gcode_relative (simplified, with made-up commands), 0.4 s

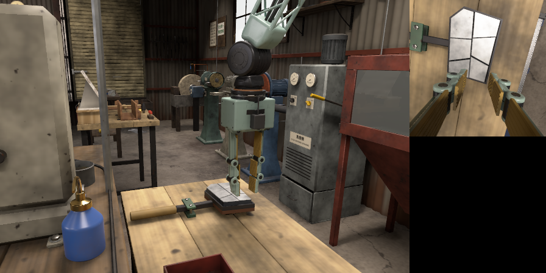R 741 363 90, 0 0 -100, 5 -100 0, 45. Base. Camera 52 735 413, 91 -34 -23, -34 -94 1

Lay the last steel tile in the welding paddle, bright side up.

G91 G1 X-16.2 Y-7.6 Z70.6 A0.1 B0.1 C0.0 S101.7
